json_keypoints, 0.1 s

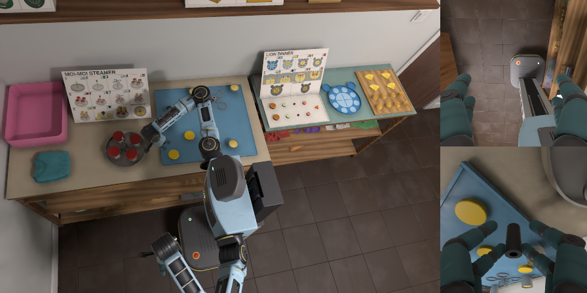R 275 -431 82, -23 -24 -94, 71 -70 0, 42, tips 19 -30 131, 19 29 131, -19 17 130, -19 -18 130. L 328 178 348, 0 0 -100, 0 -100 0, 112, tips 19 66 131, 19 -66 131, -19 -66 131, -19 66 131. Base. Camera 323 321 1607, -21 -40 -89, -97 21 14
{"right": {"points": [302.9, -402.8, 195.4, 252.8, -409.2, 82.2, 297.0, -453.1, 82.2], "thumb": [18.5, -29.5, 131.3], "index": [18.6, 29.0, 131.4], "middle": [-18.6, 17.3, 129.9], "ring": [-18.6, -18.0, 129.6]}, "left": {"points": [327.8, 178.0, 468.0, 327.6, 112.3, 347.9, 327.5, 244.0, 348.1], "thumb": [18.6, 66.1, 131.0], "index": [18.6, -66.1, 131.1], "middle": [-18.6, -66.1, 131.1], "ring": [-18.6, 66.1, 131.0]}, "base": [0.0, 0.0, 0.000]}

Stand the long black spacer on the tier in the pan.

{"right": {"points": [329.6, -398.6, 246.8, 280.0, -409.5, 133.6, 328.5, -449.2, 133.5], "thumb": [18.5, -29.7, 131.3], "index": [18.6, 29.4, 131.5], "middle": [-18.6, 0.9, 123.4], "ring": [-18.6, -1.6, 123.0]}, "left": {"points": [328.1, 178.2, 467.9, 327.8, 112.4, 347.9, 327.8, 244.1, 347.9]}}
